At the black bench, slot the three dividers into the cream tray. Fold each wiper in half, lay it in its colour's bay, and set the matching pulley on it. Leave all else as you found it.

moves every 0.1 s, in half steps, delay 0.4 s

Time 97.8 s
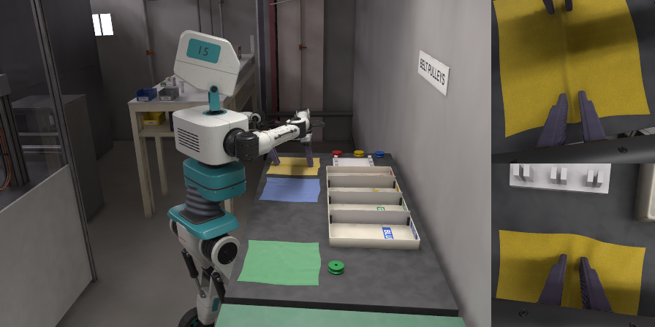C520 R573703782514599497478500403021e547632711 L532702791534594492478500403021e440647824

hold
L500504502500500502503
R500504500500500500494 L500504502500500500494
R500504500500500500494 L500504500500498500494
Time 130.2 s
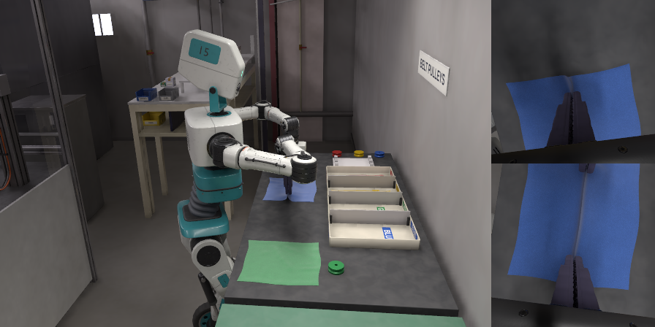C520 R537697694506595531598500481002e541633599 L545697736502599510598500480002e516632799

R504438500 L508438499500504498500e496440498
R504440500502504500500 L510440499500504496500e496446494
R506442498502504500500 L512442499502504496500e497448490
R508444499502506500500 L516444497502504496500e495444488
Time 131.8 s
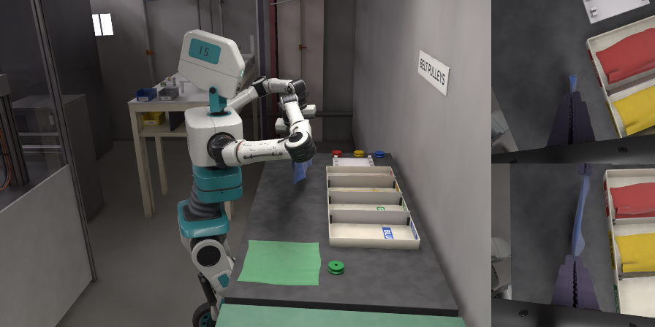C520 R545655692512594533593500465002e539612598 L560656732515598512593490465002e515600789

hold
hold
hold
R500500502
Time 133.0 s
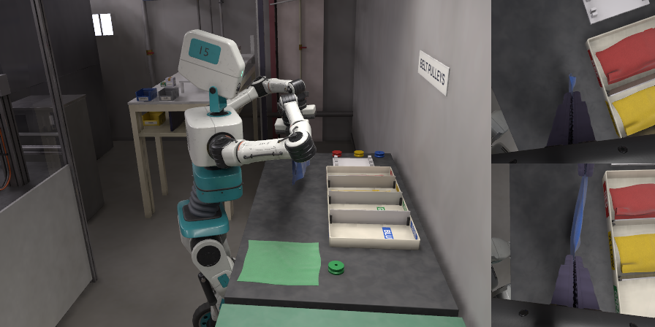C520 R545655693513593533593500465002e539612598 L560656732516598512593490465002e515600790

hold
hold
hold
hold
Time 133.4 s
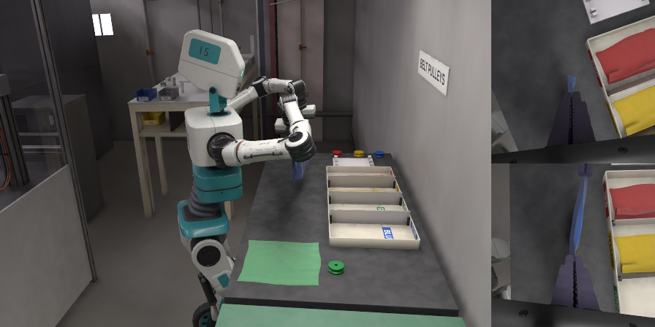C520 R545655693513593533593500465002e539612598 L560656732516598512593490465002e515600790

hold
hold
hold
hold
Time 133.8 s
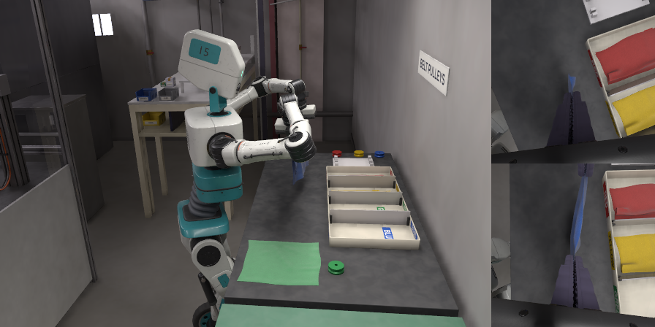C520 R545655693513593533593500465002e539612598 L560656732516598512593490465002e515600790

hold
hold
hold
B500500499
B500500493
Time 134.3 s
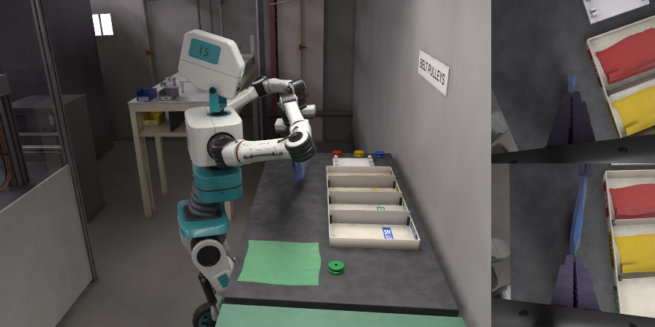C520 R545655693513593533593500465002e539612598 L560656732516598512593490465002e515600790

B500500484
B499500474
R500500498 L500500498 B499500465
B499500456
R500500498 L500500498500502500500 B498500449
R500500498 B498500442
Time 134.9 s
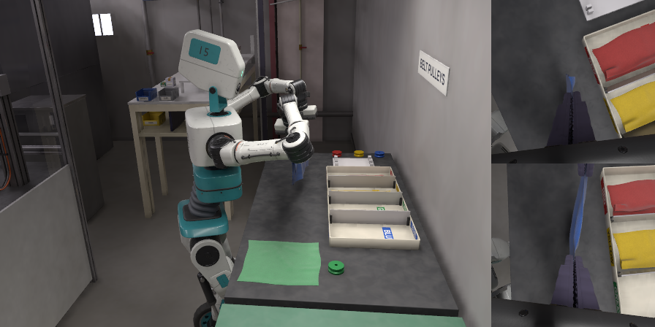C520 R545655690514593533592500461002e537612596 L561656729516598512592490462002e517600788

B498500436
B498500430
B498500426
R498500498500502500500 L500500498 B498500423
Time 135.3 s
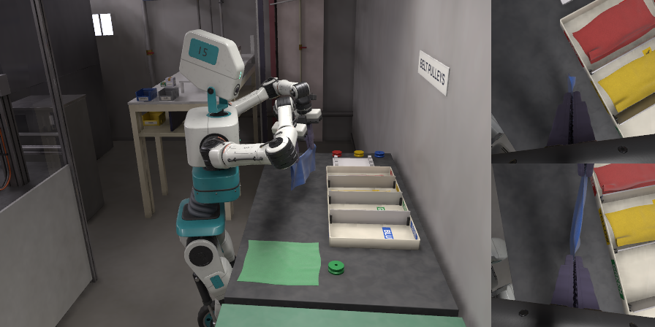C520 R543655676519593531586500449002e522612585 L564656712517598509585490449002e528600778

B498500421
B498501420
B498501420
B498500422
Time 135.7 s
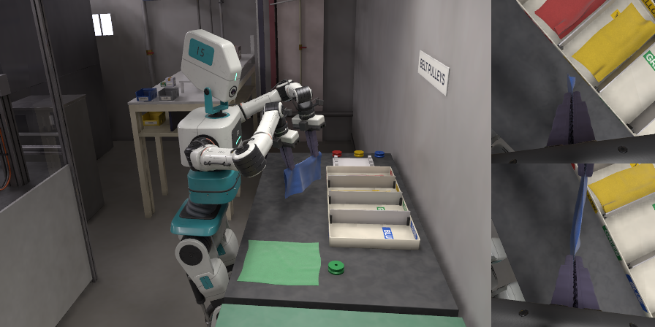C520 R535655656525593526573500431002e497612572 L565656687519598505572490431002e543600760

B498500425
R500500500 B498500429
B498500434
B498500439
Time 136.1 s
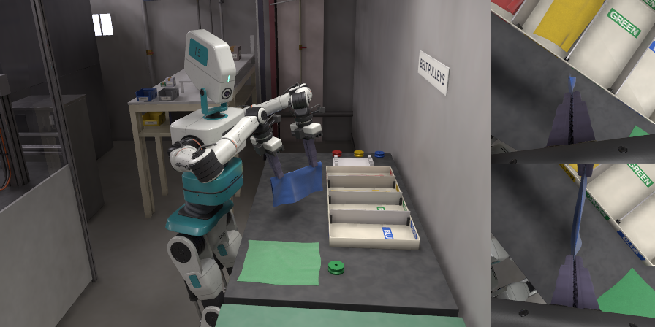C520 R522655637531593519553500415002e464612565 L558656659520598501553490416002e555600735

B499500446
B499500454
L502500502 B499500462
B499500470
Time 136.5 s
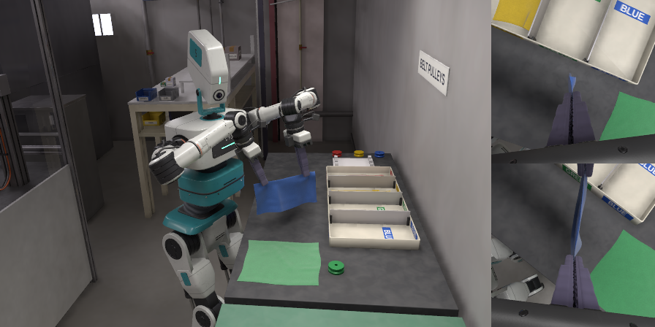C520 R507655623534593512534500406002e435612565 L547656637519598496534490406002e561600711

R502500502 B499500480
B500500490
R502500500500498502500 L502500502
hold
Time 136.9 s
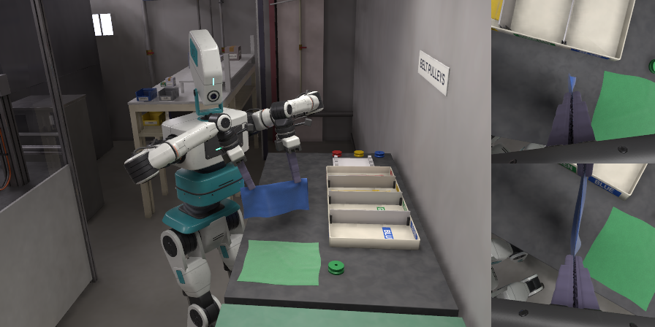C520 R497655616535593507521500402002e415612569 L538656625519598494521490403002e561600695

R500500500500500500500
hold
hold
hold
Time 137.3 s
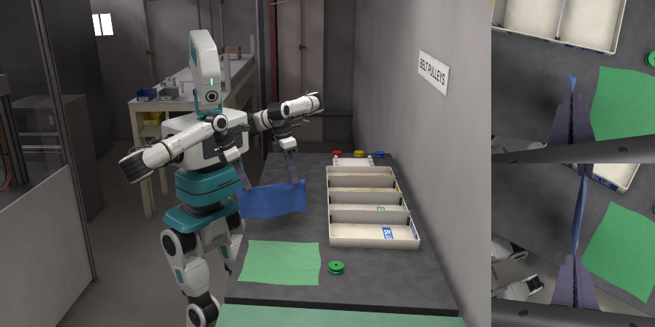C520 R495655614535594507519500402002e411612570 L536656622519598493518490402002e561600691

hold
hold
hold
hold
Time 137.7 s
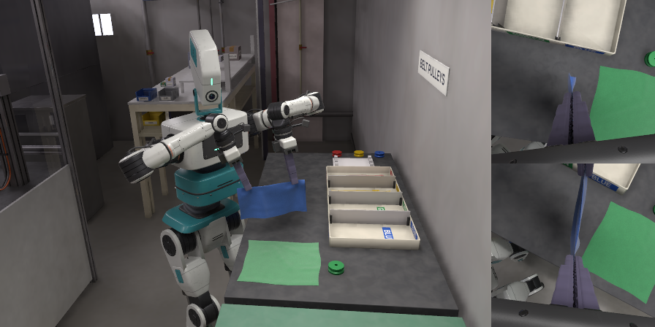C520 R495655614535593506519500402002e411612570 L536656622519598493518490402002e561600691

R543500493498504498500 L543500485492504495500
R583500483494510496500 L586500469484508493500
R599500482492512495500 L604502467482510493500
R595500482492510495500 L600500466482510493500
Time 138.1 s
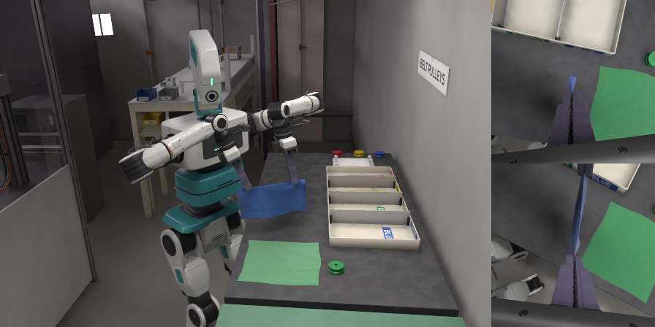C520 R495655614535593506519500402002e411612570 L536656622519598493518490402002e561600691

R589500482494510496500 L590498466482510493500
R587500482494510496500 L588500468482508493500
R585500483494510496500 L586500469484508493500
R581500485492510493500 L582500469484508493500
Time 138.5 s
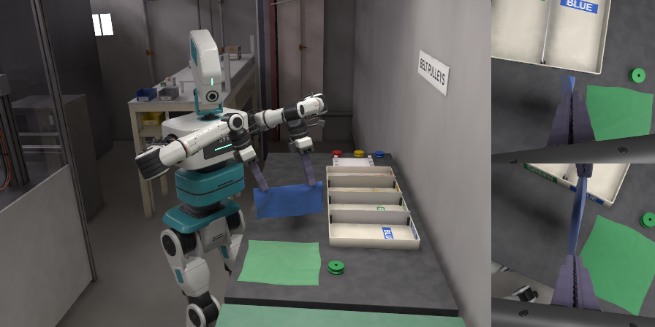C520 R512655611537593500512496401002e422611571 L554656616522596482512479403002e565603696

R575500483492510493500 L576498469484508495500
R573500485494510496500 L572498471484508495500
R571500485494508496500 L570500474484506495500
R567500486494508496500 L568502474484506495500
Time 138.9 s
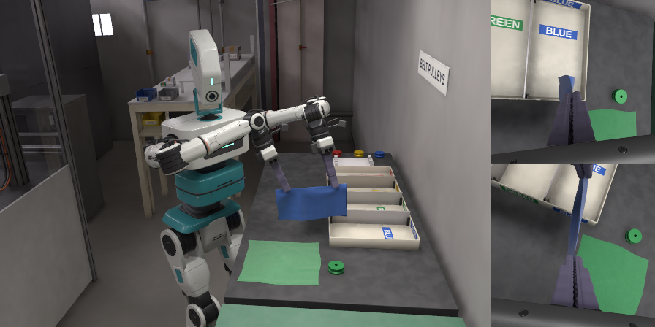C520 R530655607539592494505491400002e438609575 L573656609524592469504467406002e569608702

R563500486494508496500 L564502476486506495500
R559502488494506496500 L560500476488504497500
R555502488494506498500 L556500478488504497500
R553502487494506498500 L552500477486504497500
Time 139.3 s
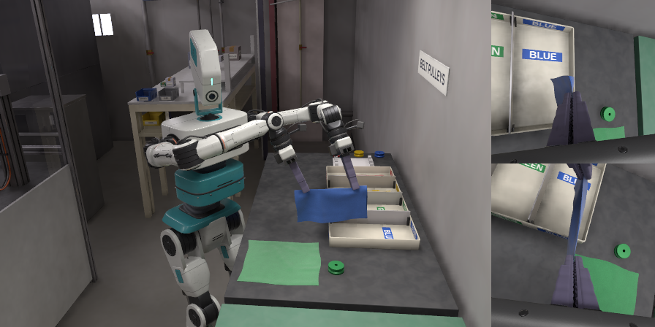C520 R546655603541590487498487401002e450609581 L589656603525587458498457410002e572612704

R549500487494506496500 L549502481488504497500
R545502489494504498500 L545500481490504497500
R541502489496504498500 L539500480490504497500
R537504490496504498500 L537502482490502497500
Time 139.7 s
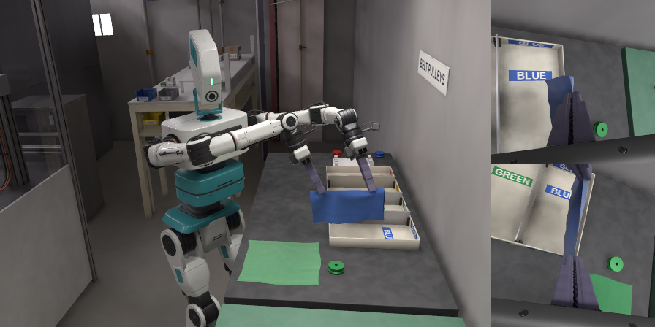C520 R559656600542589482493483402002e459609588 L601656597525582449494449414002e572616704

R535506490494504498500 L533506482490502497500
R533510490494504498500 L531510482490502497500
R531516490496504498500 L531516484492502499500
R527520490496504498500 L527520486492502499500
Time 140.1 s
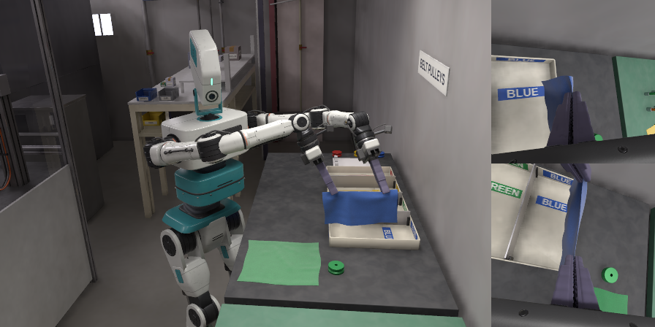C520 R569656598542588478489480403002e467609595 L611657593524578442491443419002e572619702

R521524491 L521524489
R514526497 L514526493496500498500
R506530498 L506528494
R502532500 L502532498498500500500
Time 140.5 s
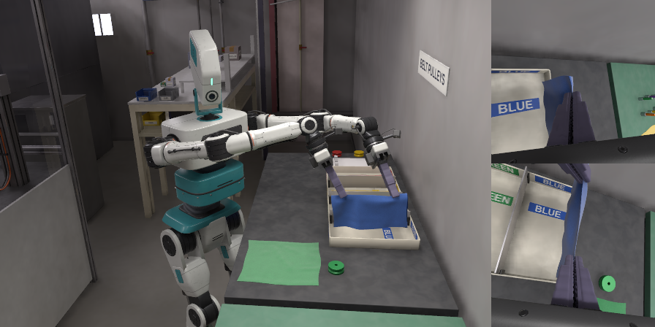C520 R576659596543586473486477404002e473611601 L618659589523574437489438422002e571622699

R500536498498502500500 L500536500
R500536500 L502536502
R500522502 L500524502
hold
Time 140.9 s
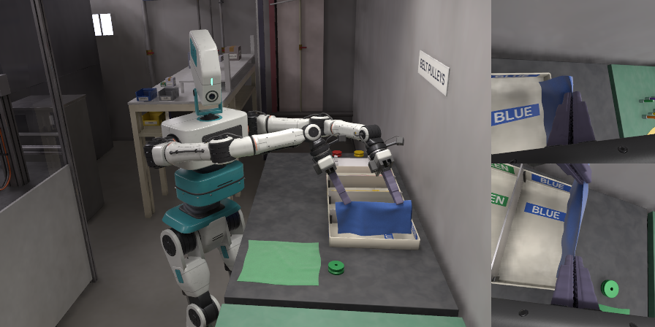C520 R578665595543586472485476404002e475614604 L620665588523572435488436424002e571626698

hold
hold
hold
hold
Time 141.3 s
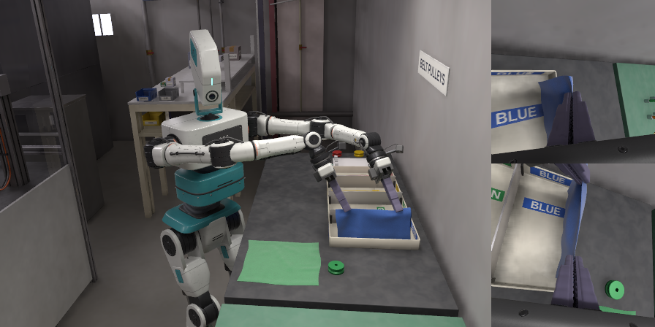C520 R578671595543586471485476404002e475617603 L620671588523572435488435425002e572629699

hold
hold
hold
hold
hold
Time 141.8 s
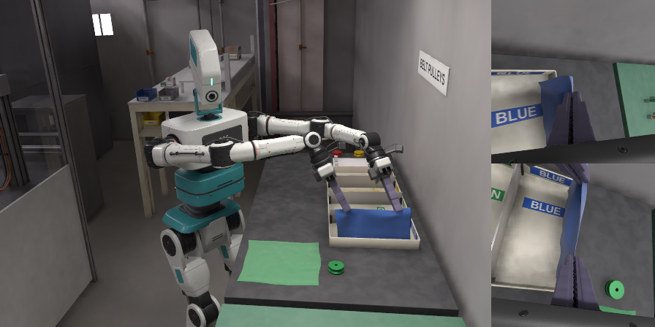C520 R578671595543586471485476404002e475618603 L620671588523572435488436424002e572629699

R500504496 L500504496
R498510494 L500510494
R500516502502500498500 L502516500502500500500
R503520514504500498500 L505520512504500498500
R505522520504500500500 L507524522508500499500
R506524524504500500500 L506524526510500499500
R506526528506500498500 L506526526512500499500
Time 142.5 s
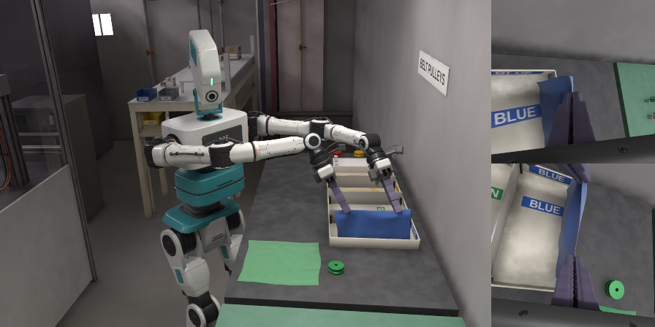C520 R578672594543586472485476404002e475618602 L620673587523572435488436424002e571630699

R504526530 L506528528514500497500
R504528530504498498500 L504528530516500497500
R504530530504498498500 L504528530516500497500
R504530528504500498500 L504530528516500499500
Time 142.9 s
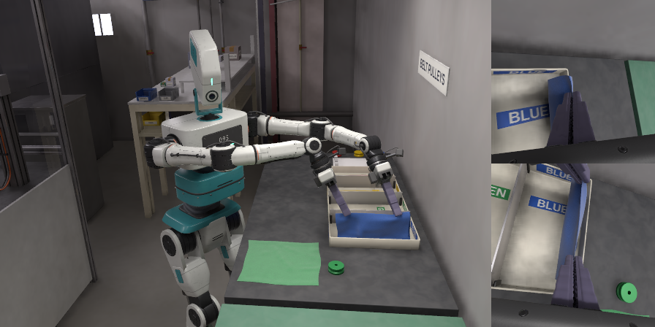C520 R579678599543586474484479403002e476621603 L621678592523576440487441420002e572631700

R504530528504500496500 L504532528516498497500
R504530528504500496500 L504530528518498495500
R502530528504500496500 L504530528520500495500
R504528530504500498500 L504528528520500495500
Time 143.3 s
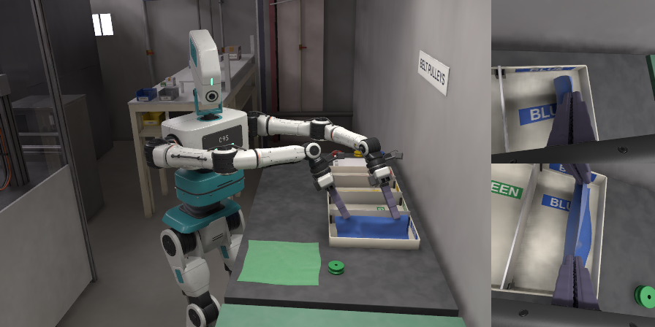C520 R580684605545587478485483403002e477624604 L622684599525582449486451414002e572631701

R504528528506500498500 L504530528520498495500
R504528526506498498500 L504528526520498495500
R502526524506500498500 L504526524522500497500
R502524524506500498500 L504524524524500498500
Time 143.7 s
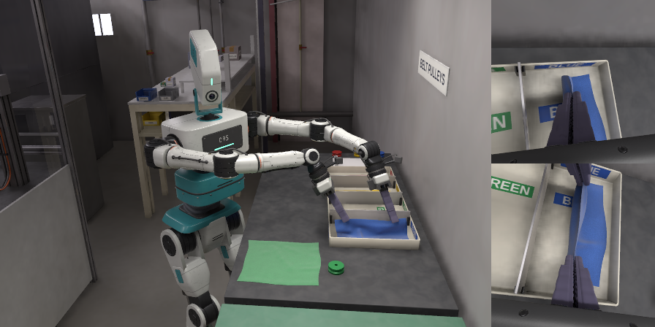C520 R581691612547586480484486402002e477627604 L623691605528588461485464408002e572631699

R503522522506500498500 L503522522522500495500
R501514514 L501512514514500497500
R500504504502500500500 L502504506
hold
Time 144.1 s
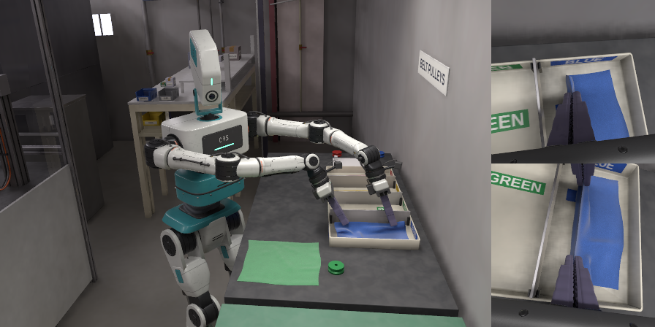C520 R582696617548586484484491402002e478631606 L624697611530592476485479403002e570631695

hold
hold
hold
R500502500502500500516 L500502498504500500516
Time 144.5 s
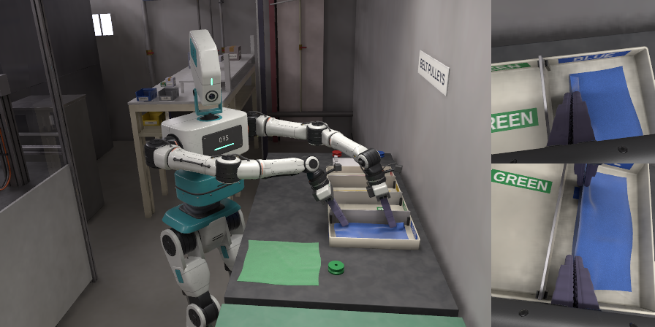C520 R583699620549586486485493401002e478633606 L624699613532593484485488402002e567631690

L500502498506500498500
R500500498502500500500
R500500500 L502498500
hold
R500498500 L500498500
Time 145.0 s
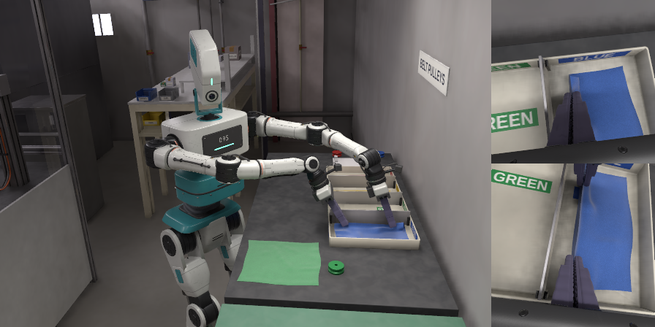C520 R583699620549586487485494401002e478633606 L624699613532594485485489402002e567631689

R500494502502500500500 L500494502
R502488504 L502488504
R502482504502500500500 L502484504
R502478504 L500480504
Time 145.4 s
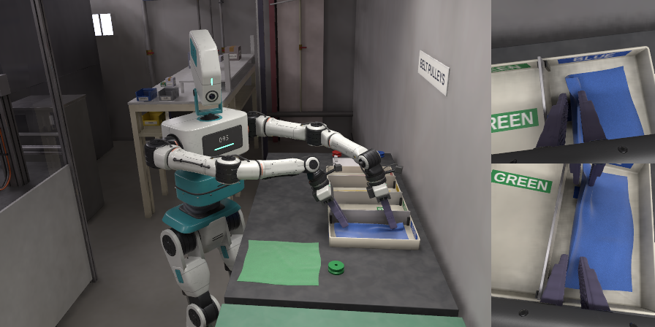C520 R583699620549587488485495401018e478633606 L625699613533593486485491402018e566631688

R500474504 L498474504
R498470504 L498468504502500500500
R496464504 L498464504
R496460502 L494460502
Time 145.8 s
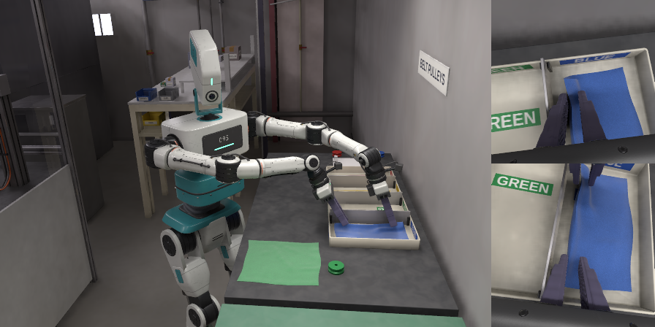C520 R583697620549587489485496401018e478632606 L625697614533593486485491402018e567630689

R490458501502498500500 L490458503500498502500
R482456497502498502500 L484456503
R476452494504496504500 L476452502500496504500
R472454496504494504500 L472454502502496506500e496468502
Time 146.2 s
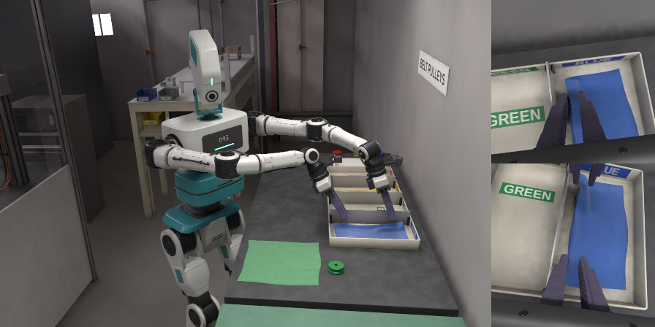C520 R582690621549587489485496401018e478629606 L624690614533594487484492402018e567627690

R480472497 L482472501
L494490500500498502500
R502500500500500502500
hold
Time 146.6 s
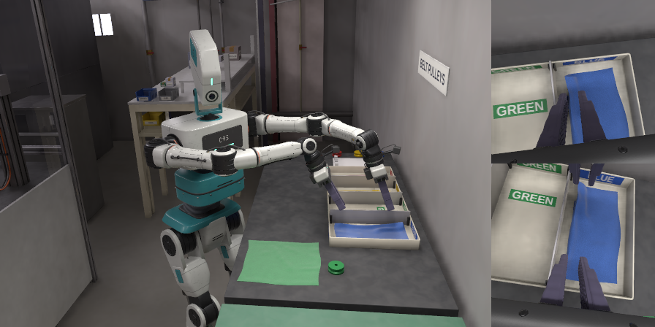C520 R579680621548587491486497401018e476623602 L621680615532594487486491401018e568622692

hold
B500500499
B500500490
B500500473
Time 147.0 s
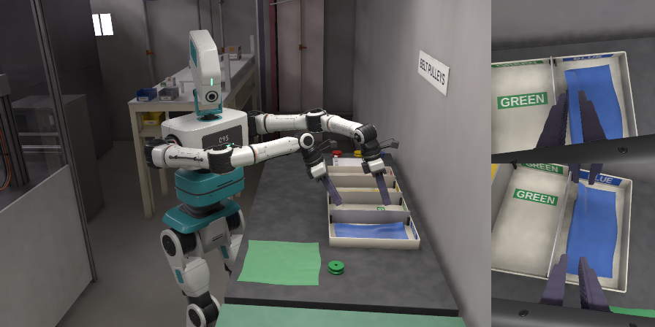C520 R576676620547588493488498401018e474622600 L619677615530595488488491401018e567619692

R498500498 L498500496 B500500456
R496500496 B500500445
L496500498 B500500443
B500500449
